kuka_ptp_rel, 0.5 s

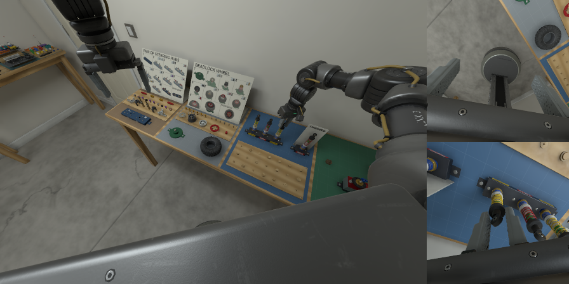R joints 88 49 -108 68 -71 6 113, 561 -491 147, 0 0 -100, 4 100 0, 24. L joints 129 16 -116 87 -78 38 157, 550 169 459, 0 0 -100, 0 -100 0, 110. Torso joints 904. Base. Camera 121 -14 723, 57 -11 -81, -20 -98 0

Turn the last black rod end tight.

R: PTP_REL {A1 4.91, A2 -1.29, A3 -10.88, A4 2.13, A5 5.95, A6 4.36, A7 -52.59}
L: PTP_REL {A1 0.05, A2 -0.04, A3 -0.01, A4 -0.06, A5 -0.04, A6 0.07, A7 -0.05}
